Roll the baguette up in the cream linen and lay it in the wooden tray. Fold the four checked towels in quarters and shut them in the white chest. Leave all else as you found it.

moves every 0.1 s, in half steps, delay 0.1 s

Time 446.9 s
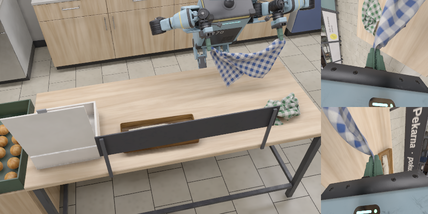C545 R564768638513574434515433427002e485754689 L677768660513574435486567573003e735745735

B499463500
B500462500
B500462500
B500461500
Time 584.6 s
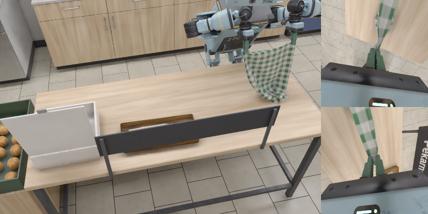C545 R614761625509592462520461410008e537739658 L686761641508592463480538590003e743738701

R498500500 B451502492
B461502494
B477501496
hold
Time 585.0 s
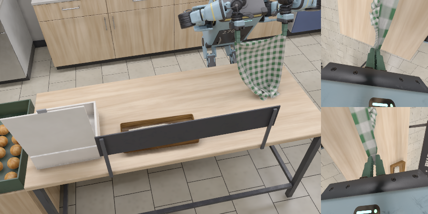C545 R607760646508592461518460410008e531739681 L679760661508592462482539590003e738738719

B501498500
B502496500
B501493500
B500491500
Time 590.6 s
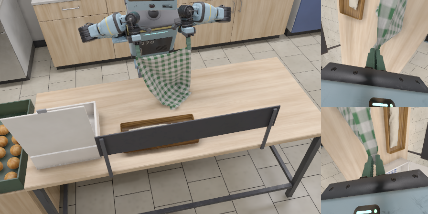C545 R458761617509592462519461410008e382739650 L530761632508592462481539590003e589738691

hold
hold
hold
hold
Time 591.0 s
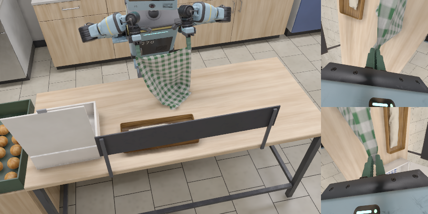C545 R458761617509592462519461410008e382739650 L531761632508592462481539590003e589738691

hold
hold
R500490494494500500500 L500490494494500498500
R499478486488502497500 L501478486488500497500
R497464478486502497500 L501464476486502497500
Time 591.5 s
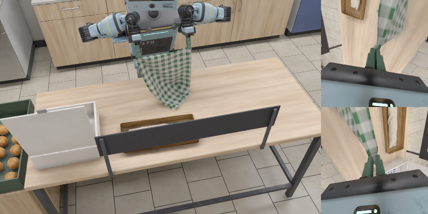C545 R458759616509591459519458411008e382739650 L531759632509591460481541589003e588738691

R498452472486502497500 L502452468486502497500
R498442466486500497500 L502444462486500497500
R496438464486500497500 L502438460484500497500
R496440464486502497500 L502440462484502497500
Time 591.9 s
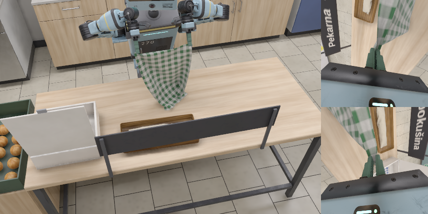C545 R458749610511586450517449416008e383736651 L531749624510586451483550585003e585735691

R498442464486502497500e512476509 L502442462486502497500e478476501
R500448466486500499500 L502446464486500497500e476474501
R498450470488500499500 L502450468488500497500
R498450470488500497500 L502452470488500497500
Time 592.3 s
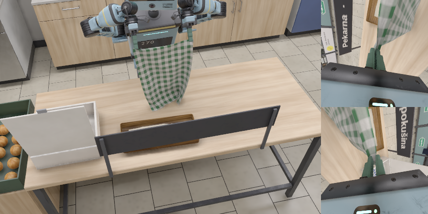C545 R458738603511581443516442420008e386731653 L531738617511581443484558580003e580729690

R498448468488500497500 L502450470488500497500
R498450468490502497500 L502448470488500497500
R498452470490502499500 L502452470490500497500
R500456470488500499500 L502456470490500497500
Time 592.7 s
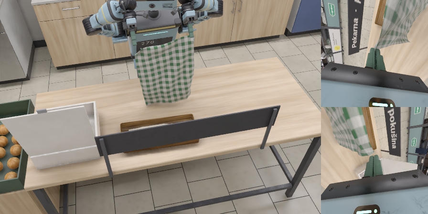C545 R457727596512577437514436425001e390728653 L531727611512577437485564575003e575726689

R499470478490500497500 L501470478492500498500
R501488490 L501486490494500500500
hold
hold
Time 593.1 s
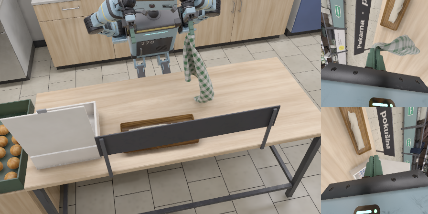C545 R457720592513573433514431428001e392726654 L532720606513573433486569571003e570724689

R500500500 L500500500
hold
hold
hold
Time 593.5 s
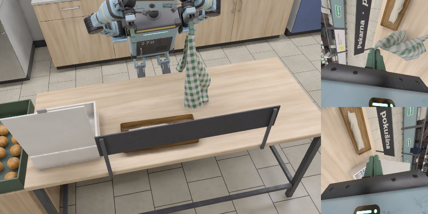C545 R457720591513573433514431429001e392726654 L532720606513573433486569571003e571724689

hold
hold
hold
hold
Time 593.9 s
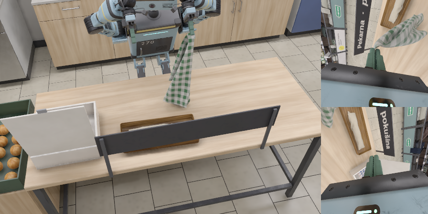C545 R457720592513573433514431429001e392726654 L532720606513573433486569571003e571724689

hold
hold
hold
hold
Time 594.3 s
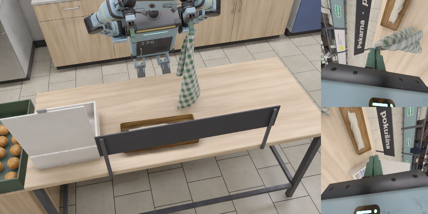C545 R457720592513573433514431429001e392726654 L532720606513573433486569571003e571724689

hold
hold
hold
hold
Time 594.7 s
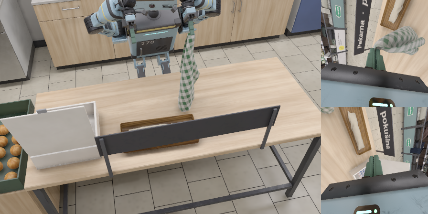C545 R457720592513573433514431429001e392726654 L532720606513573433486569571003e571724689

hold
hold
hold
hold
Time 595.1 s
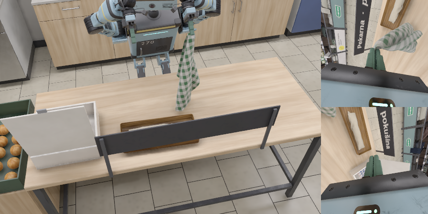C545 R457720592513573433514431429001e392726654 L532720606513573433486569571003e571724689

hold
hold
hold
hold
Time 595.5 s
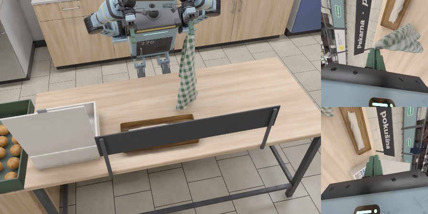C545 R457720592513573433514431429001e392726654 L532720606513573433486569571003e571724689

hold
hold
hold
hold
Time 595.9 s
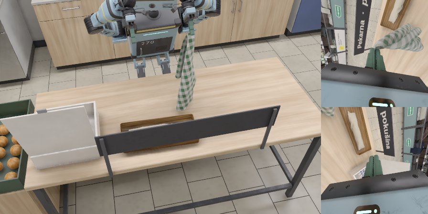C545 R457720592513573433514431429001e392726654 L532720606513573433486569571003e571724689

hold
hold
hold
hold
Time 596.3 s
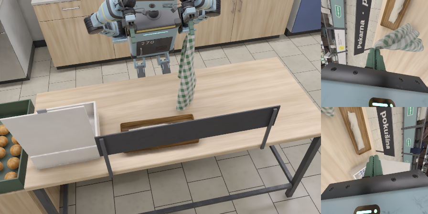C545 R457720592513573433514431429001e392726654 L532720606513573433486569571003e571724689

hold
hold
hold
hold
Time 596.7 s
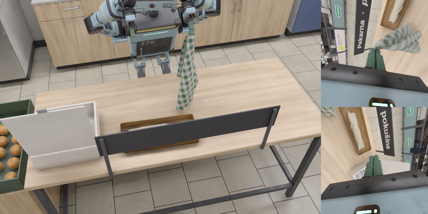C545 R457720592513573433514431429001e392726654 L532720606513573433486569571003e571724689

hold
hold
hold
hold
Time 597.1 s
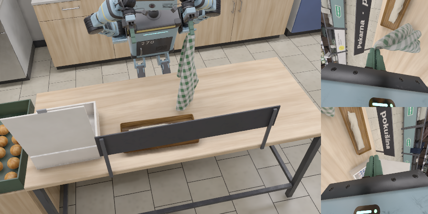C545 R457720592513573433514431429001e392726654 L532720606513573433486569571003e571724689

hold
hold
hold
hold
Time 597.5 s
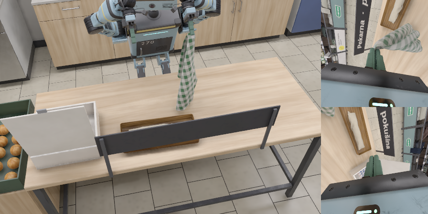C545 R457720592513573433514431429001e392726654 L532720606513573433486569571003e571724689

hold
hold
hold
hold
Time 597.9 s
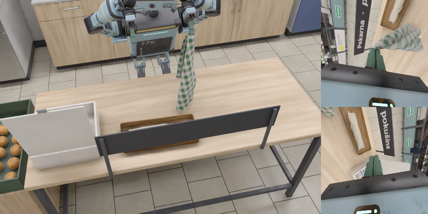C545 R457720592513573433514431429001e392726654 L532720606513573433486569571003e571724689

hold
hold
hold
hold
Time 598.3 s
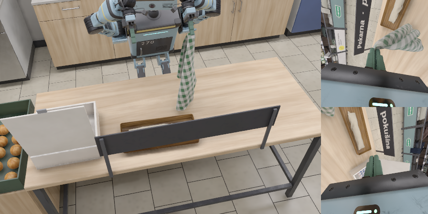C545 R457720592513573433514431429001e392726654 L532720606513573433486569571003e571724689

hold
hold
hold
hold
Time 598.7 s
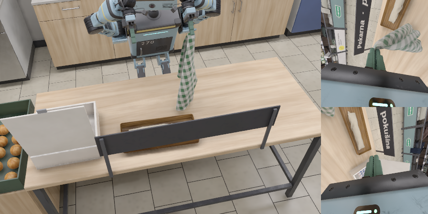C545 R457720592513573433514431429001e392726654 L532720606513573433486569571003e571724689

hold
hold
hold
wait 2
R504506502509496490509
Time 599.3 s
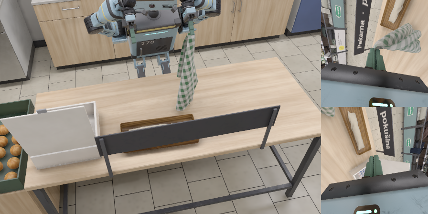C545 R457720592513573433514431429001e392726654 L532720606513573433486569571003e571724689

R508514504517492483518
R510524505519490479500
R514530505519490477510
R518538507519490479500
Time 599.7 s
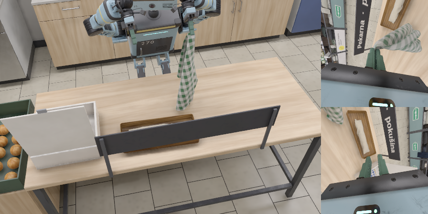C545 R458722592522576439511436424019e391730652 L532720606513573433486569571003e571724689

R520546507521490479509
R522550507521488479500
R524554507519488477509
R524554509519490477500e479544487
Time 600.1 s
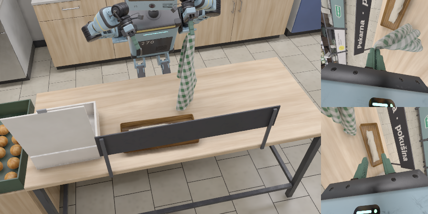C545 R462731594539580453507447415038e387738648 L532720606513573433486569571003e571724689

R524554509519490479510e481542489
R526552509519490479500
R526548509519490479500
R530550510519490479500
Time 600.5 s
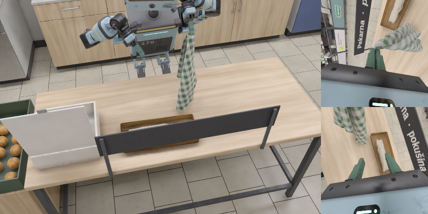C545 R468744596557577470506460409057e383748646 L532720606513573433486569571003e571724689

R533550512517490477500
R539556514517490477500
R543558516515492477500
R549562521515492477500e494552494
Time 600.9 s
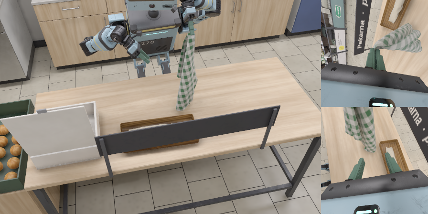C545 R475756598571569485507472404057e381759643 L532720606513573433486569571003e571724689

R551560521515490477500
R553560523517490477500
R553560523517490477500
R551556521515492477500
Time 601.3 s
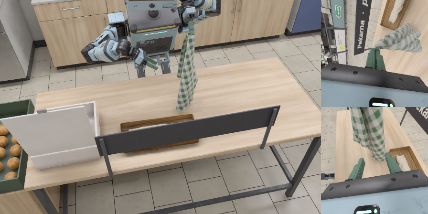C545 R485768602581559496509480402057e381771641 L532720606513573433486569571003e571724689

R547550521515492477500
R539540518515492477500
R533534516517490477500
R524522509517490477500
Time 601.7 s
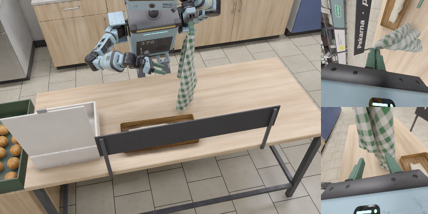C545 R497780608591541509514492401057e385785641 L532720606513573433486569571003e571724689

R516512507515492479500e514540503
R508504504509496486500
hold
hold
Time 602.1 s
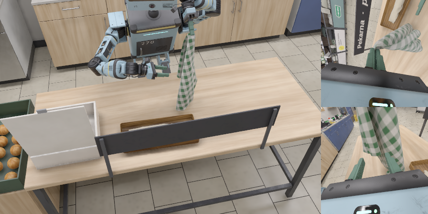C545 R500783609595526518519500402057e388794641 L532720606513573433486569571003e571724689

hold
hold
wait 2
R512504503
R526508503
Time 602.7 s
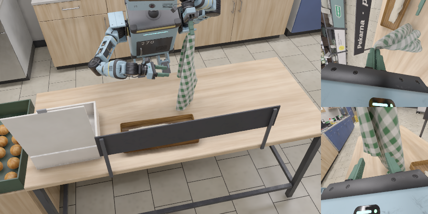C545 R501783610595526518519500402057e388794641 L532720606513573433486569571003e571724689

R542512506
R552516509
R553516511
R550514509e534498492
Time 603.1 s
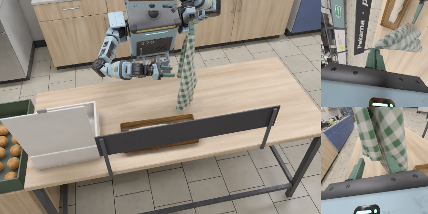C545 R510786611595526518519500402057e394795640 L532720606513573433486569571003e571724689

R542512506
R534510504
R526508503
R520504503
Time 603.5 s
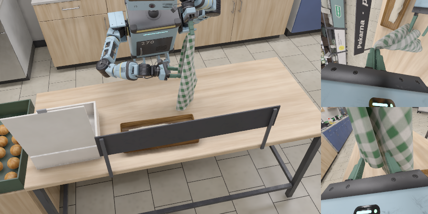C545 R518788613595526518519500402057e401795639 L532720606513573433486569571003e571724689

hold
R502500500
hold
hold
R500500500500500500487
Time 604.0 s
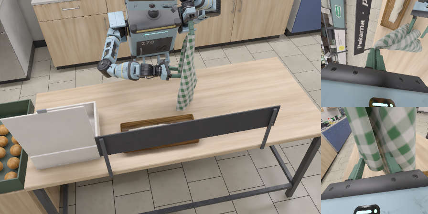C545 R521789613595526518519500402057e403796638 L532720606513573433486569571003e571724689

hold
R502500498
hold
R500500500500500500490
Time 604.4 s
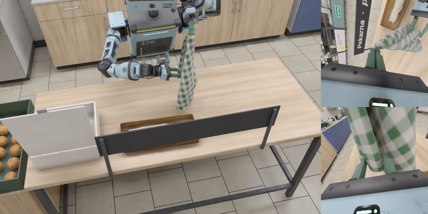C545 R521789613595526518519500402044e403796638 L532720606513573433486569571003e571724689

R500500500500500500490
R500500500500500500496
hold
hold
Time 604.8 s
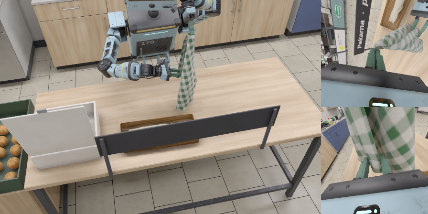C545 R521789613595526518519500402030e403796638 L532720606513573433486569571003e571724689

hold
R500500500500500500490
R502500500
hold
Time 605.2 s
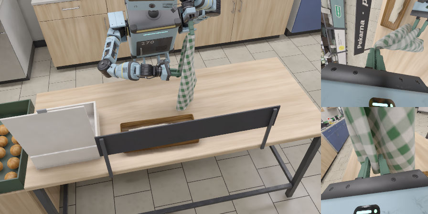C545 R521789613595526518519500402023e403796638 L532720606513573433486569571003e571724689

hold
R500500498500500500490
hold
hold
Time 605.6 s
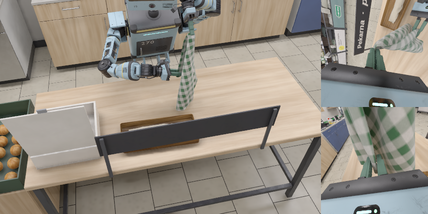C545 R521789613595526518519500402013e403796638 L532720606513573433486569571003e571724689

R500500500500500500495
hold
hold
hold
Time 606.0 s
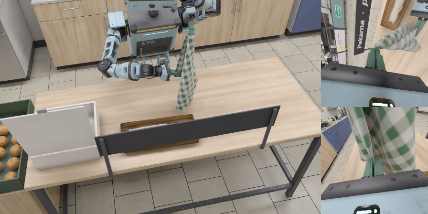C545 R521789613595526518519500402003e403796638 L532720606513573433486569571003e571724689

hold
R502500500500500500490
hold
R500500500
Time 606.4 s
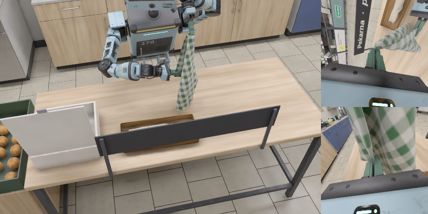C545 R522789613595526518519500402003e403796638 L532720606513573433486569571003e571724689

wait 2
R492500498494502508500
R484498495489506515500
R472494492489506519500
R462492490489506519500
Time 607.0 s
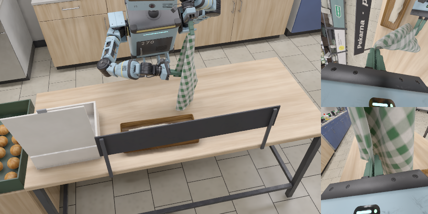C545 R520789612594532515517497402003e402792638 L532720606513573433486569571003e571724689

R455488490487506519500e462450500
R449484489487506519500
R445480487487506519500
R443480487489506519500
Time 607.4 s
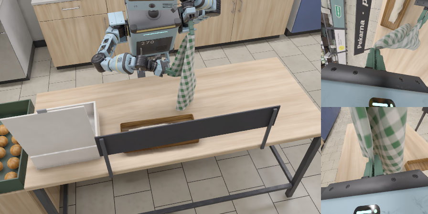C545 R510786610588546507513490401003e394782638 L532720606513573433486569571003e571724689

R445478485489508519500
R447478485487508519500
R451476487485508519500
R453472485485508519500e475454511
